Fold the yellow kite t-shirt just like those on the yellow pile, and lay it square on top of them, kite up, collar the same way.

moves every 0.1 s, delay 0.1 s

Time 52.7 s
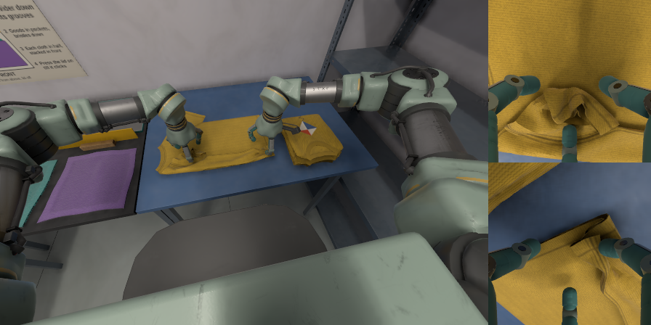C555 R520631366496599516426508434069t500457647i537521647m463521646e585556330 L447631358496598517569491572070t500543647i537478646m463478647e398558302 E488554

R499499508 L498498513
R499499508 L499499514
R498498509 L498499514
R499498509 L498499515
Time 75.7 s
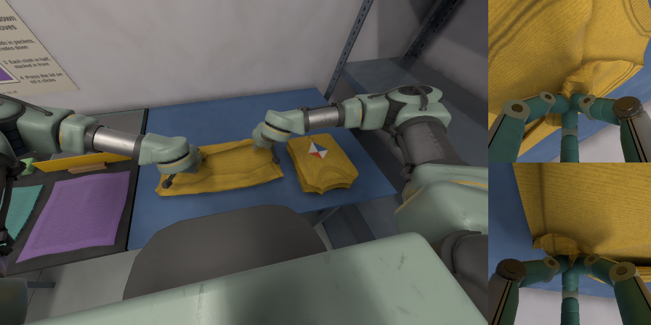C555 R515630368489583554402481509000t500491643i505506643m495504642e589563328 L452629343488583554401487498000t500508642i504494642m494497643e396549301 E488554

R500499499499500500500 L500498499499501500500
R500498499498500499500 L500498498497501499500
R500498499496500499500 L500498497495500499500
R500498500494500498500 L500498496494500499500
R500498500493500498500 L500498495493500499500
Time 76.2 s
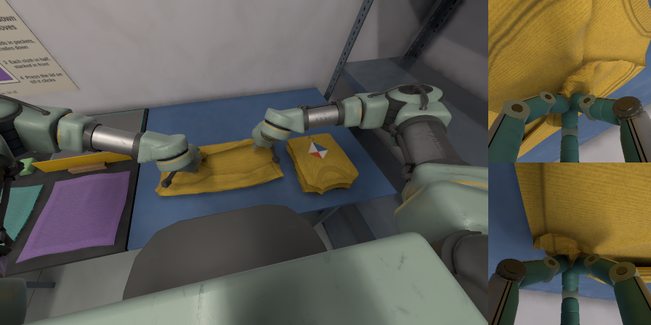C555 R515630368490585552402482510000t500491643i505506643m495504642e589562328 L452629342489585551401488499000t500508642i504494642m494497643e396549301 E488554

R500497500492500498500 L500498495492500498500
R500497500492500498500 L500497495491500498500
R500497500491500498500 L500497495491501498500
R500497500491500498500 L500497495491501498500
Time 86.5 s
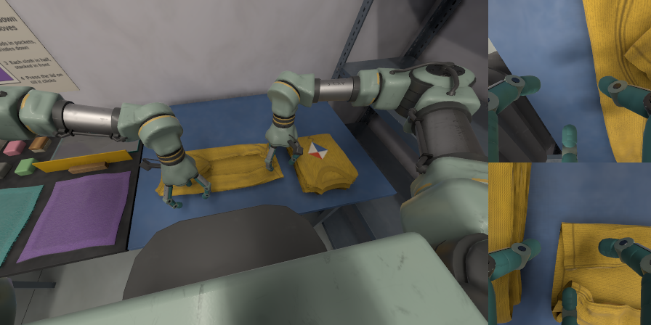C555 R529622338505599483402508517069t500458646i537521647m463521647e592552327 L460620306507599484464517592069t500543647i537479647m463479647e392541297 E488554

hold
hold
hold
R499499501500498500500t500501500i499500500m501500500 L505499500501500500500t500499500i499500500m501500500
R498498503500496500500 L510499502502501500500
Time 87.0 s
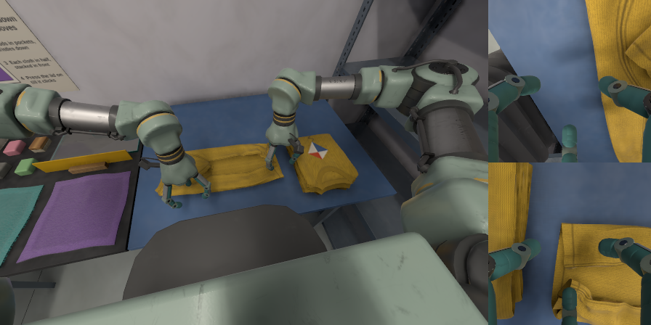C555 R529621338505598483402508517069t500458646i537521647m463521647e592551327 L460619306507598484464517592069t500543647i537479647m463479647e392540297 E488554

R496498505500493501500t500504499i494497499m506497499 L516499505503501501500t500496499i495503499m505503499
R496499506500492501500t500502500i498499500m502499500 L519499507503502501500t500498500i498501500m502501500
R495499508499491502500t500504500i495497499m505497499 L523498508504502501500t500496499i495503499m505503499
R494499509499490502500t500499500i500499500m500500501 L525498508504502501500t500500501i500501500m500501500
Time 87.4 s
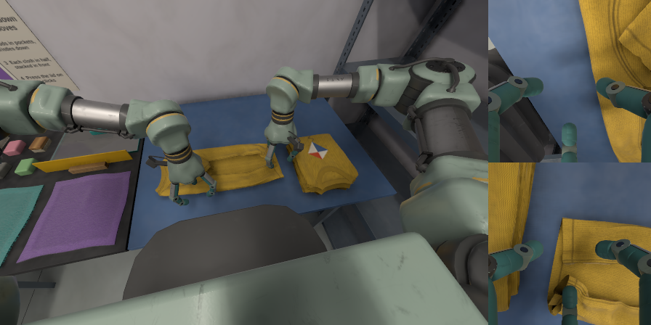C555 R528621340505598483401507512063t500460646i533520646m466520646e591550328 L464619308506599486465515592063t500540646i534480646m466480646e396540300 E488554

R493498510499489502500t500500501i501500500 L528498509505502501500i500500501m499500500
R493498510499488502500i501501501 L530499510506502501500t500500501i500500501m500500501
R493498511499487503500 L532499511506502502500t500499500m500499501
R493499511499486503500t500501499i499500500m502499499 L534499511506502502500m501500500
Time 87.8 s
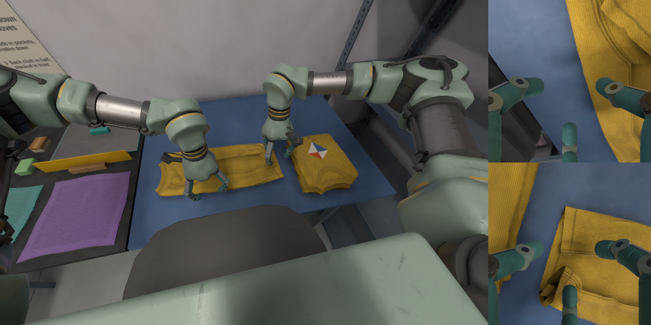C555 R526621343505598482400505498062t500461647i534519646m466520647e588550329 L474619311504600492467509594061t500539647i533481647m467481647e404540305 E488554

R492499512499486503500t500501500m501499500 L535499512506503502500t500499500
R492499512499486503500t500501500i499499500m501499500 L536499513507503502500t500499500i499501500m501501500
R491499513498485503500t500504499i495497499m505497499 L537499513507503501500t500498500
R491499513498485503500t500502500i499499500m501499500 L537499513507503501500i499501500m501501500e540495510
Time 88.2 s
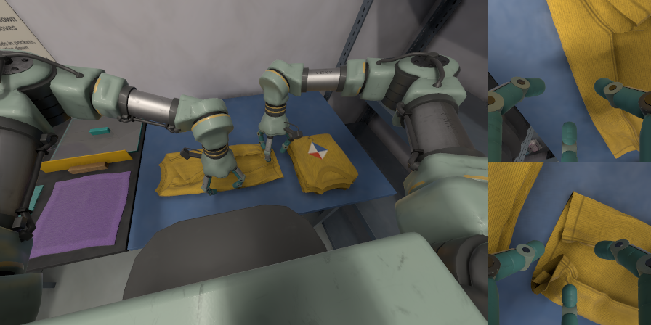C555 R524621347504598482401502484060t500462647i533519646m467519647e584549330 L483619315501600497469503595059t500538647i533481647m468481647e416539309 E488554

R491500514499485503500t500504499i496498499m504498499 L537500513507503501500i499500500e542497509
R491501513499485503500t500499500i500500501m501500500 L537502513507503502500t500499500i498500500m501501500
R492502513499485503500t500500501m499500500 L537503513507503502500t500499500
R492503513499485502500t500499500m500500501 L536504512507503502500t500498500i499501500
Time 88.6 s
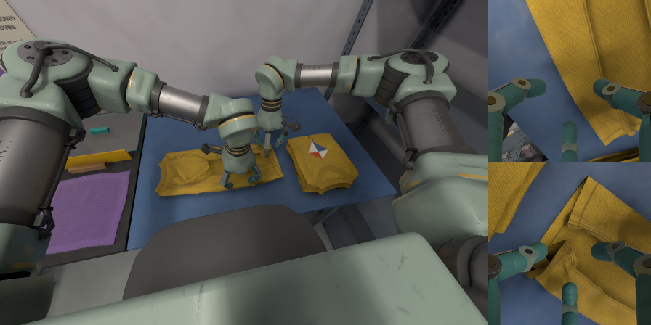C555 R521621352504598480406497466054t500465646i530517646m471517646e580548332 L497619321499600506473494596056t500536647i531482647m469482647e429537313 E488554

R492504512499486502500t500504499i495497498m505497499 L535505512506503502500t500495499i495504499m506503499
R491504512499486502500t500501500i499499500m501500500 L534505511506503501500t500499500i499501500m501501500
R491504511499487503500t500504500i495497499m504498499 L532506511506502501500t500499500m501500500
R492505510499487503500t500501501i501500501m499501501 L530506510506502501500i500499500
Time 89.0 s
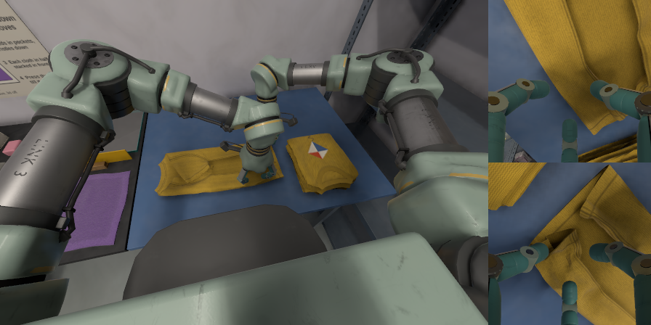C555 R518623357505598480413494452050t500466646i528516646m472516646e575548333 L508621325497599512476488596050t500533647i528484647m471484646e443538314 E488554

R493505509499488502500 L528507510506502501500
R494505509499489502500i500500501m500500501 L527507509505502501500t500499500i499501500m501501500
R494505508499491502500i500501500m500499500 L524507508505502501500t500496499i495503499m505503499
R495505507499492502500t500502499i498499499m502499499 L521506507504502501500t500498500i499501500m502501500
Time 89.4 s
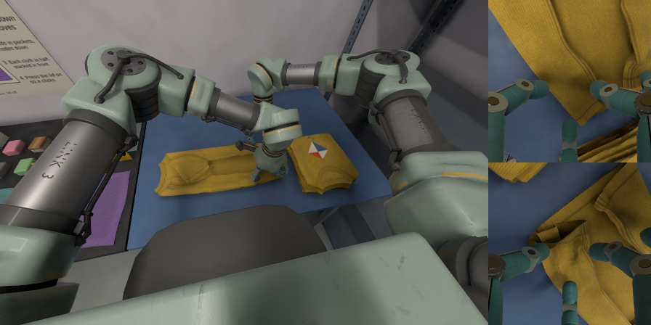C555 R516625360505598479420491441049t500467647i528516647m472516647e570549334 L517624329496598518478482596049t500533647i528484647m472484646e453540314 E488554

R496505505499493501500t500501500i499500500m501500500 L516506505t500496499i496502499m504502499
R497504503500495501500t500501500i499499500m501500500 L512506503502501500500t500501500i500500501m500500501
R497504501t500504499i495497499m505497499 L506506501502501500500t500500501
R498503500t500502500i499499500m501499500 L503505500t500501500i501500500
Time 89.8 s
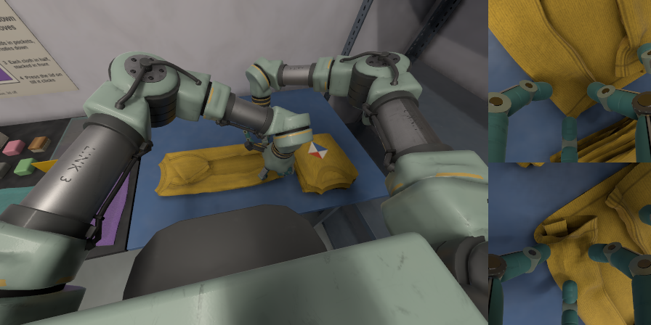C555 R515627362505597478425489435046t500469647i526515647m474516647e567550335 L523626331496598521480479596043t500530646i525485647m475485646e460542313 E488554

R499503499t500503499i496498499m504498499 L500504500t500499500
R500502499t500499501i502501501m499501501 L500503499
R500501499
hold
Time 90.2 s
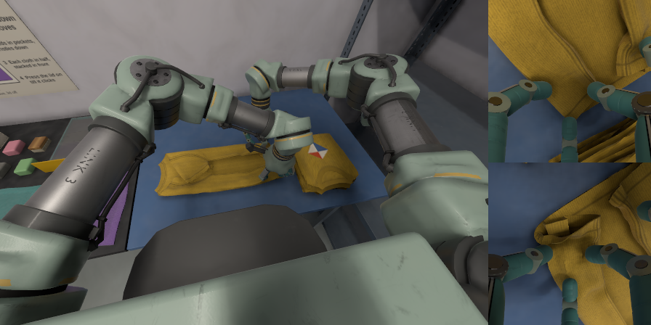C555 R515628362505597478425489435040t500471646i524514646m476514646e567551335 L523628331496597522481478596044t500530646i526485646m474485647e461543313 E488554

Ri501500500m499500500 L499499499
Rt500501500i499500500 Lt500498500i498501500m504502499
R499499499 L499499499t500495499i493504498m508505497
Lt500499500i498501500m503502499
Lt500501501i501499501m498499501
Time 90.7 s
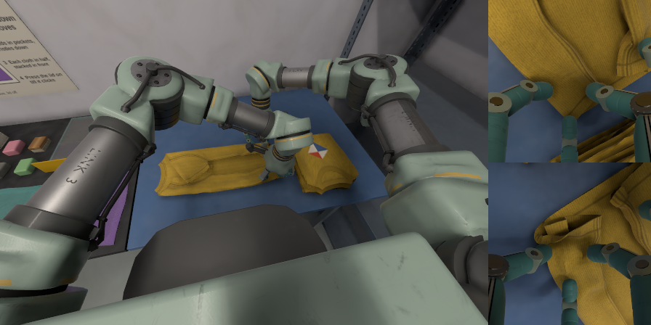C555 R515628362505598478425489435043t500471647i525515647m475515647e567552335 L523628331496597522481478596038t500527646i524487646m477487646e461543313 E488554

L499499499
R500499498 Lm497498501
hold
hold
hold
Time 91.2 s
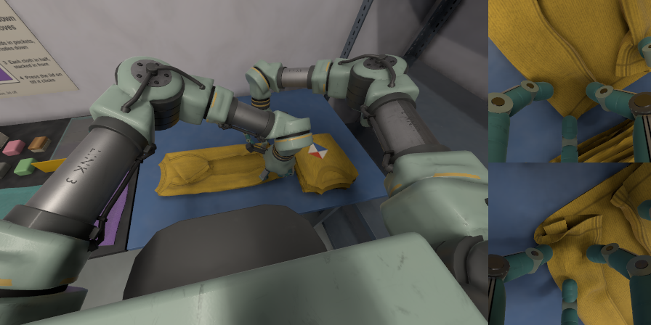C555 R515629362505598478425489435042t500471647i525515647m475515647e567552335 L523629331496597522481478596041t500529647i524486647m475486647e461544313 E488554

hold
hold
hold
L498499498
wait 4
R499499499 L500499499
R499501498 L500500499
R499502498 L500501500
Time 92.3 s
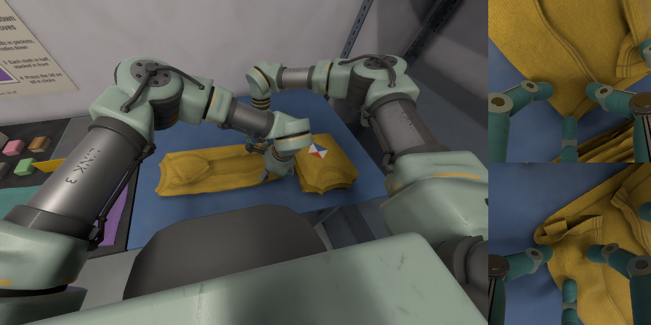C555 R515629362505598478425489435042t500471647i525515647m475515647e567552335 L523629331496597522481478596041t500529647i524486647m475486647e461544313 E488554

R500503497 L499502500
R500503498 L499503500
R500503498 L499503500
R500503498 L499503500
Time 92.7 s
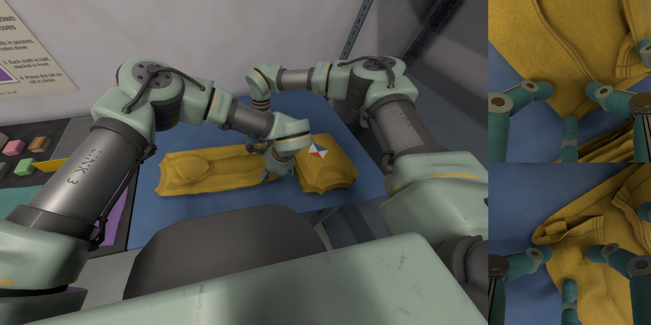C555 R515630362505598478425489435042t500471647i525515647m475515647e567553335 L523630331496597522481478596041t500529647i524486647m475486647e461544313 E488554

R499502497 L499502499
R499503497 L499502499
R500503497 L499502499
R500503498 L499502500
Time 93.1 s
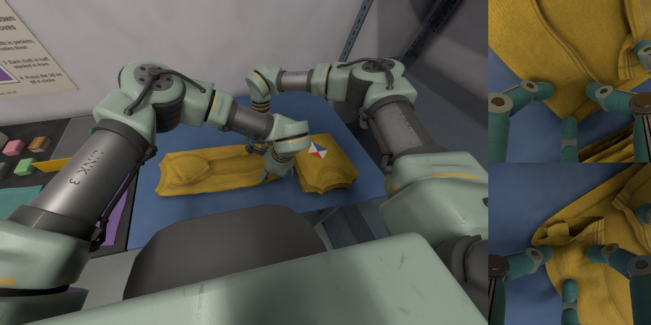C555 R515631362505598478425489435042t500471647i525515647m475515647e567553335 L523631332496597522481478596041t500529647i524486647m475486647e461545313 E488554

R500503498 L499502500
R500503498 L499502500
L499503499i501500500
R499501498 L499503499
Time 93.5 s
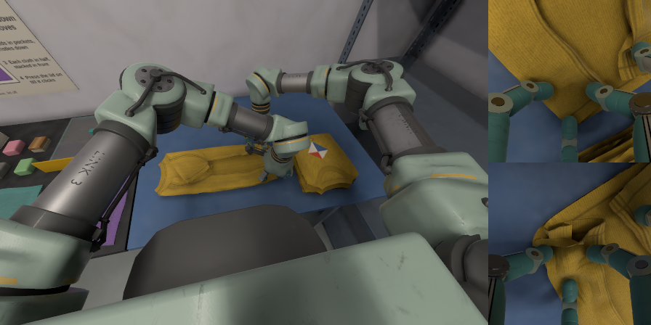C555 R515632362505598478425489435042t500471647i525515647m475514647e567554335 L523632332496597522481478596041t500529647i524486647m475486647e461546313 E488554

R500501498 L499503499m499500500
Li501499500
R500501498
hold
Lm498499501
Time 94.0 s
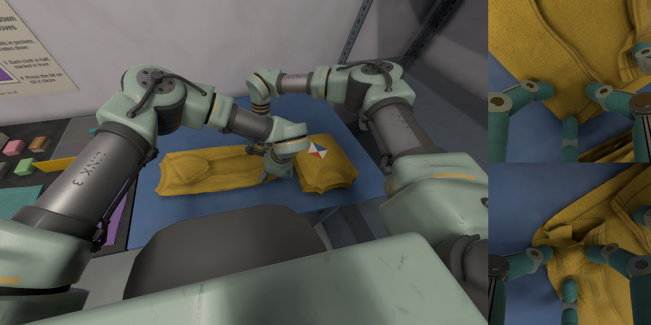C555 R517634363505598479425489435042t500471647i525515647m475514646e569555337 L524633334496597522481478596040t500529647i524486646m476486646e463548315 E488554

Li502498501
Lm498498501
Rt500501500i499499500 Lt500498500i499500501m501500501
R500501498t500506498i493496497m505497498 Lt500494498i495502499m505502499
R500502498t500511496i487492495m511493496 Lt500490496i489506496m511506496
Rt500512496i486491494m514492495 L500502499t500489496i488507495m513507495
Rt500507498i491495497m509495497 L500501499t500504502i503498502m496498502
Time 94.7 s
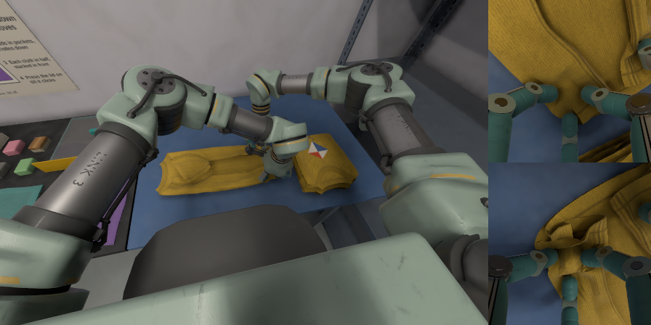C555 R517634363505598478425489435024t500479644i516509644m483510644e569556337 L524634334496598522481478596024t500521644i518490644m483490644e463548315 E488554

Rt500502500i498499500m502498500 L499498499t500508503i508495504m490494504
Rt500501501i500500501m500499501 Li510493505m488493505
Rm501499501 Li509494503m491494503
Rt500502500i499499500 L499500498m493495502
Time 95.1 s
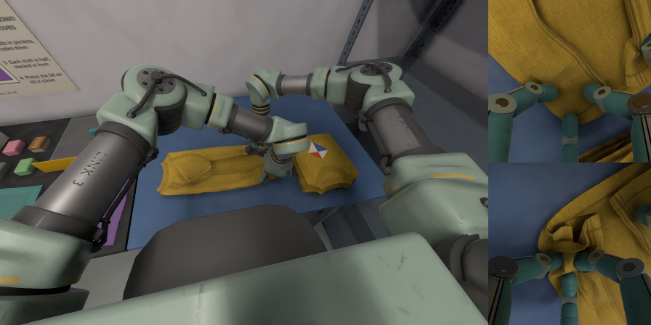C555 R515634361505598478425489435014t500483644i511507642m487507643e567555335 L523633332496597522481477595034t500526647i521488646m478488646e461547313 E488554

Rt500503500i498499500m502499500 Li506496502
Rt500502500 Li506496502m494496502
Rt500500501i501500502m499501501
Rt500499501i502501502m498501502
Rt500498501i502501502m497501502
Ri502501501m498501502
Rt500499501i502501501m498501501 Lm495497502
Rt500499501m498502501
hold
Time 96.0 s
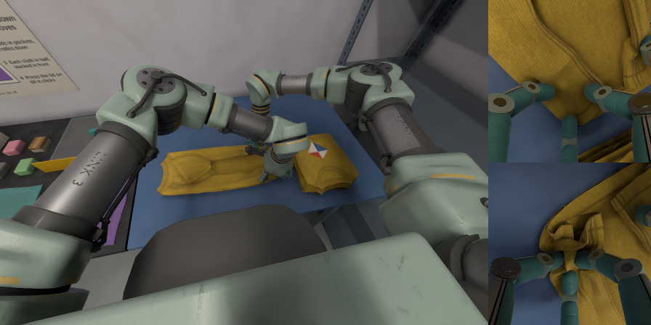C555 R515634361505598478425489435015t500484646i513507645m487508645e567555335 L523633332496597522481477595037t500527647i523487646m477486647e461547313 E488554

Li506497502
Ri501501501m497501502
Lt500497499i499501500m502501500
R500501498t500498501i502501501 Lt500492498i491505497m509505497
Rt500497501i503502501m496502502 L499502498t500488496i485508494m515509494
R500502498 Lt500490496i487507494m513508494
R499499499t500496501i502501500m495502502 L499499499t500506502i507496503m493496503
